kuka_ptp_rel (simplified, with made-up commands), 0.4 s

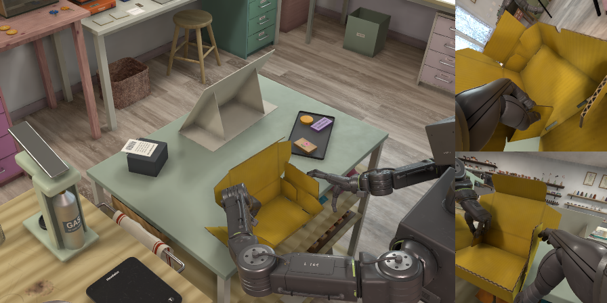R joints 30 60 -58 135 -2 -49 97, 469 -116 895, 39 50 -77, 91 -8 40, 81, tips 13 -31 89, 17 110 90, 3 111 91, -11 111 88, -26 104 71. L joints 77 35 -88 78 102 -52 -57, 587 91 855, 20 4 -98, -2 100 4, 0, tips 14 -31 104, 18 -42 105, 2 -39 104, -10 -39 101, -23 -40 92. Torso joints 674. Base. Camera -111 968 2027, 52 -58 -62, -74 -68 1

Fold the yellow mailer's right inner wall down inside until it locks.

R: PTP_REL {A1 -0.08, A2 -0.03, A3 -0.02, A4 -0.07, A5 -0.12, A6 0.06, A7 0.04}
R: SET_index({index_x 1.2, index_y 0.6, index_z 0.1})
L: PTP_REL {A1 0.28, A2 0.12, A3 -1.23, A4 0.14, A5 0.56, A6 1.00, A7 -0.22}
L: SET_middle({middle_x 0.2, middle_y -1.1, middle_z 1.6})
